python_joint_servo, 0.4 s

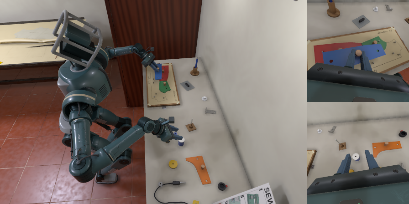R joints 87 82 -83 120 -112 51 32, 510 -329 149, 72 17 -67, 23 -97 0, 44. L joints 3 61 4 126 -114 65 4, 460 294 89, 65 -35 -68, -48 -88 0, 16. Torso joints 257. Base. Camera 385 -896 979, 2 69 -72, 100 -7 -5
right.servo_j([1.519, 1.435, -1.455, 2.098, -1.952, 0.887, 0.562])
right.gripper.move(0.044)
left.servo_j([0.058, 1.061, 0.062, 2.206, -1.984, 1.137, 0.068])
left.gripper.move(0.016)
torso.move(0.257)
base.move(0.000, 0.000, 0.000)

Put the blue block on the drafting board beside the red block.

right.servo_j([1.519, 1.435, -1.455, 2.098, -1.954, 0.889, 0.563])
left.servo_j([-0.298, 0.989, 0.436, 2.200, -1.876, 1.131, -0.165])
left.gripper.move(0.000)
